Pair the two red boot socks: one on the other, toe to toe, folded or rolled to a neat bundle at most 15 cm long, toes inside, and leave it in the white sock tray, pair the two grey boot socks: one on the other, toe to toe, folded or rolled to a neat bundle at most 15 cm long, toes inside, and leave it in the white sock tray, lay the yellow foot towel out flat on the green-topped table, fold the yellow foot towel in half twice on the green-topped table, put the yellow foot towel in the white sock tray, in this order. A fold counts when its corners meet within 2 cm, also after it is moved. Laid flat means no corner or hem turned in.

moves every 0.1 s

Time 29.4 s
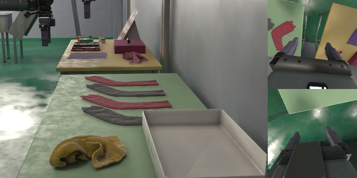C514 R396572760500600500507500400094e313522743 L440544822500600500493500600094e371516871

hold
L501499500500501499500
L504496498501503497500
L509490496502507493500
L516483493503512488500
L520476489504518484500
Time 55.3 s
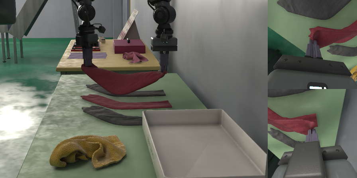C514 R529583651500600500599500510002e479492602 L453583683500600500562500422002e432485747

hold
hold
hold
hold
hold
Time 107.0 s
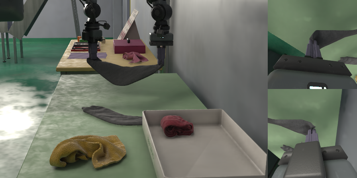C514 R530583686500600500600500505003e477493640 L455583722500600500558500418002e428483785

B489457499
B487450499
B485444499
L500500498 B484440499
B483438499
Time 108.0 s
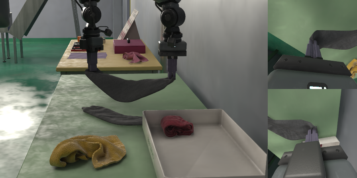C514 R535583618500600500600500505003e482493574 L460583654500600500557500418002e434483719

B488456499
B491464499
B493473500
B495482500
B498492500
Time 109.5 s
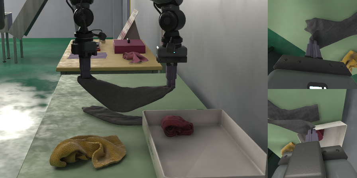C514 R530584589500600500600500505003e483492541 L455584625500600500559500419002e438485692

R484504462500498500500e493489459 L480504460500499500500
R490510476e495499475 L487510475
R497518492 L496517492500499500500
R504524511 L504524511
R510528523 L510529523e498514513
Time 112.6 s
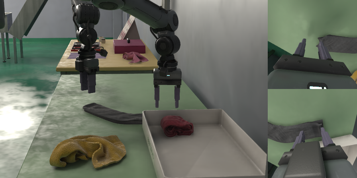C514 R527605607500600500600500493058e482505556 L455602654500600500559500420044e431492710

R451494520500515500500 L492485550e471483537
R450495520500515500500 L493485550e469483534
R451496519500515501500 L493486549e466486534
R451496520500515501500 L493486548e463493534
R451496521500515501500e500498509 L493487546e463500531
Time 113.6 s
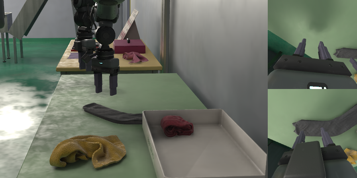C514 R472599629501600500579500439058e482502562 L450590693500600500559500419044e403484736

R457497517500514501500 L500501500500499500500
R467496513500511500500
R479498509500507500500 L500500500
R491499504
R497500501
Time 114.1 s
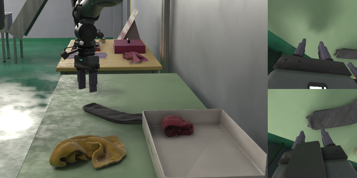C514 R457598636501600500568500426058e480504571 L450590693500600500560500420044e403485737

R499500500500500501500
R500500500
R501501500500500500503
R501506501499500499500
R502513504498499499500
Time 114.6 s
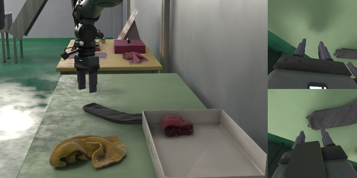C514 R457599636500600500568499426058e480505572 L450590693500600500560500420044e403485737

R503523507498498498500
R504531508498497498503
R503531506498498498500
R503526503e494510511
R502517501499499499500e496506506
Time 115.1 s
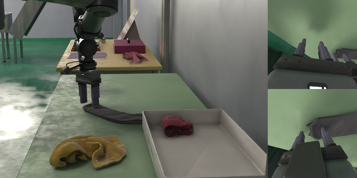C514 R458614639503600496570495429061e476512580 L450590693500600500560500420044e403485737

R502509499500499500484e499505500
R502505497
R504501494500500500468
R505501492
R506501492500500500460
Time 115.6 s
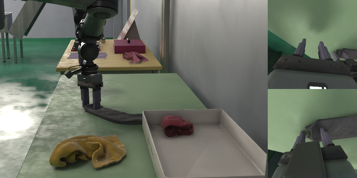C514 R460616637504600495571494430048e476513578 L450590693500600500560500420044e403485737

R505500493500500500466
R504501493
hold
R501501497
R500501498500501501493
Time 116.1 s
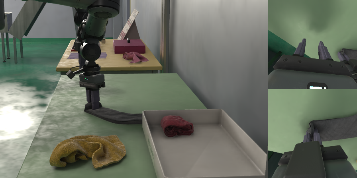C514 R463616635504600496571494430014e477513575 L450590693500600500560500420044e403485737

R500501499500501500493
R499502500500500500500
hold
hold
hold
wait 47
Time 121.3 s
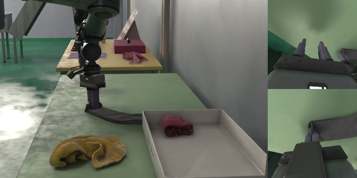C514 R463616634504600495570494429007e477513575 L450590693500600500560500420044e403485737

R502495498500498501500
R507488495500495501500
R515477492501492500500
R522469489501489501500e509472480
R528467485500487501500
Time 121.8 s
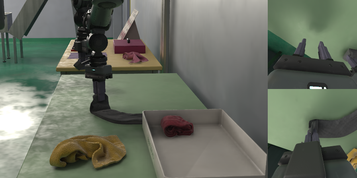C514 R470605630503600497580496440007e480505569 L450590693500600500560500420044e403485737

R532470482500487501500
R535476481500487501500
R538481479500487501500
R540488478501487501500
R542496478501487501500
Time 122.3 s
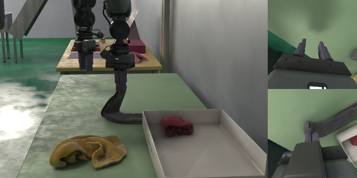C514 R491594618502600499592498462006e483494555 L450590693500600500560500420044e403485737

R541504478500486501500
R540511479500486500500e500499492
R538518480500486500500e500503497
R536524480500486500500e501509499
R531529483501486501500e501514503
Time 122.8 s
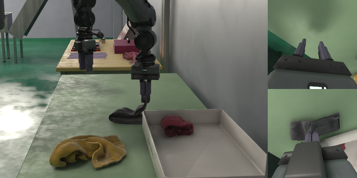C514 R511602608501600499599499485006e483495550 L450590693500600500560500420044e403485737

R525530487501487501500
R517523491501490500500
R509515495500494500530
R504507498
R501503499
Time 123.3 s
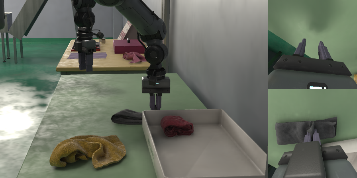C514 R519612603499600500600501501009e483502553 L450590693500600500560500420044e403484737

hold
hold
hold
R500498500
R500494500
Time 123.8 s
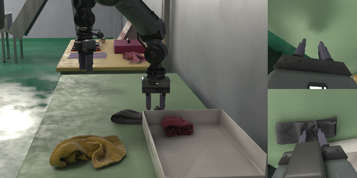C514 R519612603500600500600500501036e483502553 L450590693500600500560500420044e403484737

R499488499500500500524
R492481497
R483475493
R470475488500501500500
R462478485500502500500e497480468
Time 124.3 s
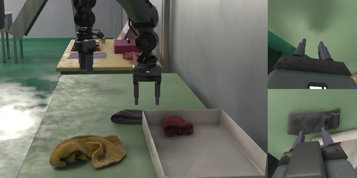C514 R509600599500600500600500500060e483494543 L450590693500600500560500420044e403484737

R459481484
R461482485500501501500
R471487489
R482492494500501500500
R492496498
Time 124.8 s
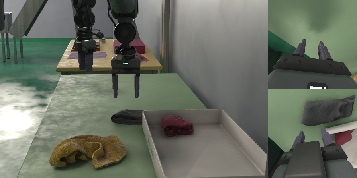C514 R493593593501600500600499497060e481488530 L450590693500600500560500420044e403485737

R498500499
hold
hold
R496505503500498499500
R493512506500497498500
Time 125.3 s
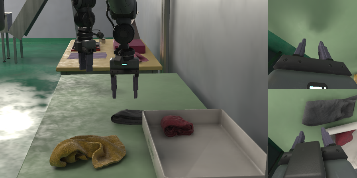C514 R493594594501600500600499499060e481489530 L450590693500600500560500420044e403485737

R488522511500494495500
R485529514500492493500
R486531513500493494500e504517519
R490529510501495496500e504514517
R497526505501497497500e501514511 Le500499500
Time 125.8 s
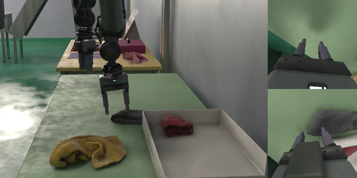C514 R486610600511599501599489511060e483496539 L450590693500600500560500420044e403484737

R501521502
R501514500
R502508500500500500484
R504503501
R507501501500500500469
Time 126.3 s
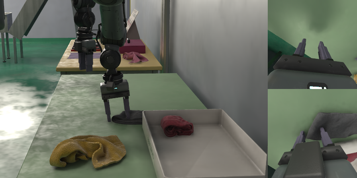C514 R487616601512599501599488511055e483501541 L450590693500600500560500420044e403484736

R509501501
R508501500500500501490
R507501500500500501490
R508501500500500500490
R506501500500500500490
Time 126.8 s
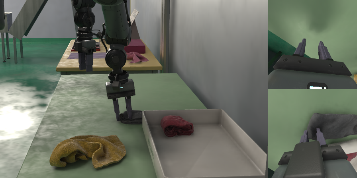C514 R492615601512599502599488511031e483501541 L450590693500600500560500420044e403484736

hold
R500502499499500501492
R499502499499500501490
R499502499500500500493
R499502499500500500494
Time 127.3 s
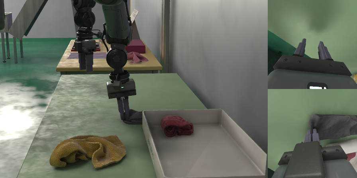C514 R493615601512599502599488512007e483501541 L450590693500600500560500420044e403484737

hold
hold
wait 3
R502497499
R506489499500501501500
R514479500500501502500
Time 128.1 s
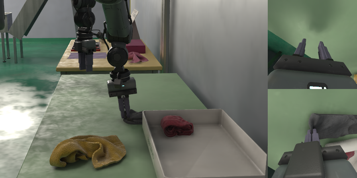C514 R494613601511599502599489511007e483499541 L450590693500600500560500420044e403484737

R522470500500501502500e500480498
R529469500499501503500 Le499501501
R535474500500501503500e499484504
R537482499500501503500
R542489501500501502500
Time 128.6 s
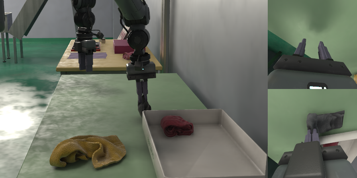C514 R510598601506600501599494510007e482491541 L450591693500600500560500420044e403485737

R543503501499501502500
R540514500499501503500
R534523500500501503500
R528527500500501502500
R519522500
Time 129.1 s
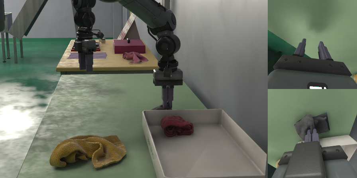C514 R531607601500600500600500508007e483501556 L450590693500600500560500420044e403485737

R511515500500500500537
R505507499
hold
hold
R500501500
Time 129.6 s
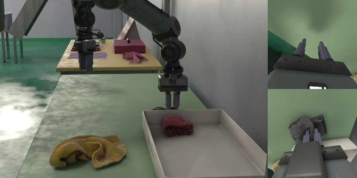C514 R534610601500600500600500508023e482504560 L450590693500600500560500420044e403485737

hold
hold
hold
R500499500
R500494500
R499488499500500500540
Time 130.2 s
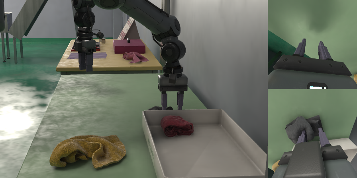C514 R534609601500600500600500508044e482504559 L450590693500600500560500420044e403485737

R495478497500500500540
R489471493500499500540
R482469487500498500540
R476473484500498501540
R478481486
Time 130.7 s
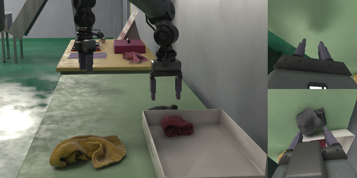C514 R526595596500600501599500510082e483492545 L450590693500600500560500420044e403485737

R485489491500499500500
R493495497
hold
R500500500
hold
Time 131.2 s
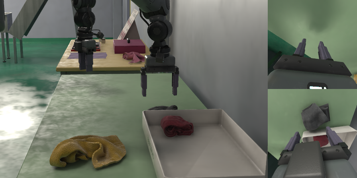C514 R522592594501600501599499511093e482489540 L450590693500600500560500420044e403485737

hold
hold
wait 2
R499506502500500499500
R498514505500500498500
R497524509500500496500
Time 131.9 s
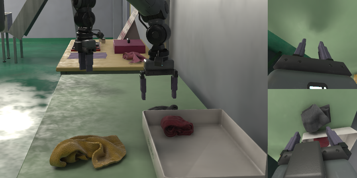C514 R521596595503600500599497511093e482491540 L450590693500600500560500420044e403485737

R497530511501500494500
R497532509501500496500
R500529505500500497500
R502525502
R501521501
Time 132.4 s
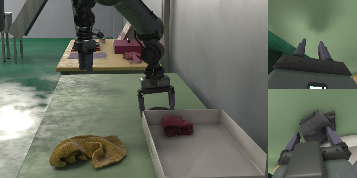C514 R521612598509600501599491511094e483501545 L450590693500600500560500420044e403485737

R501515499
R501509500
R500505500
Re500498503
R498503499500500501483
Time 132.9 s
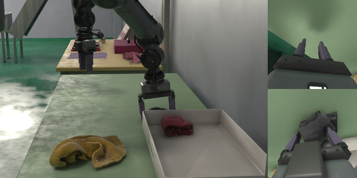C514 R522615599510599501599490511093e483503546 L450590693500600500560500420044e403485737

hold
hold
hold
hold
hold
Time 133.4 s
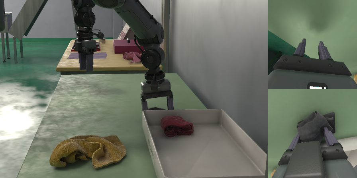C514 R522615599510599502599490511077e483503546 L450590693500600500560500420044e403485737

R497503499499500502497
hold
hold
hold
R496504499500500502490
R496504499500500502490
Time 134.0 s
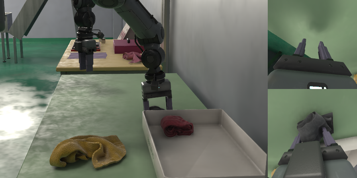C514 R522615599510599501599490511064e483503546 L450590693500600500560500420044e403485737

R496504499500499502492
hold
hold
hold
R496504499499500501490
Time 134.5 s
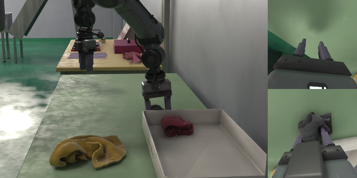C514 R522614599510599502599490511050e483503546 L450590693500600500560500420044e403485737

R496504499499500501490
R495505499499500502490
R495505499500500502490
hold
hold
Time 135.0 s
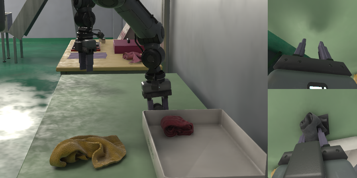C514 R522614599510599502599490511038e483503545 L450590693500600500560500420044e403485737

R496505499499500502490
R496505499499500502490
R495506499499500502490
R495506498500500501490
R495507499500500501490
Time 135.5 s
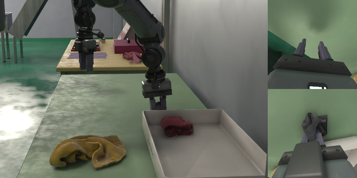C514 R522614599510599502599490511020e483503546 L450590693500600500560500420044e403485737

R495507499499500502490
R495507499499499502490
R495507499500499501490
R495507498500500501490
hold
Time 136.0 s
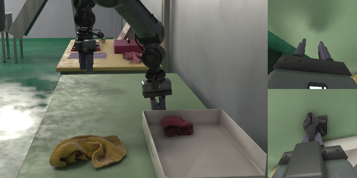C514 R522614599510599502599490511018e483503545 L450590693500600500560500420044e403485737

R495507499499500502491
R495507499499500501491
R495507499499499501491
hold
hold
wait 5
